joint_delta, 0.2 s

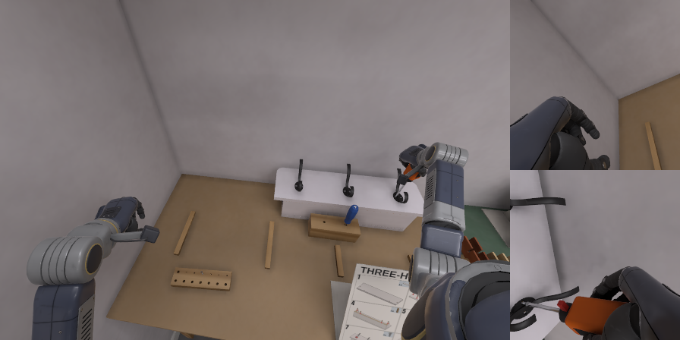R joints 59 50 -24 55 21 -53 -56, 533 -683 1156, 1 -61 -79, 100 7 -4, 36, tips 8 20 124, 21 70 125, 5 71 125, -13 67 122, -27 67 109. L joints 68 15 -69 128 8 -81 10, 460 211 1216, 26 0 -97, -97 0 -26, 13, tips 15 -27 124, 15 -67 126, 6 -43 74, -10 -41 66, -22 -39 60. Torso joints 844. Base. Camera 114 -19 1707, 69 -14 -71, -20 -98 0

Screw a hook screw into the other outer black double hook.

R500500500500500499500485t506539487i499478492m500489496r501496499l500500500 L501499500500500500499501t500500500i500500500m500500500r500500500l500500500 B500500500
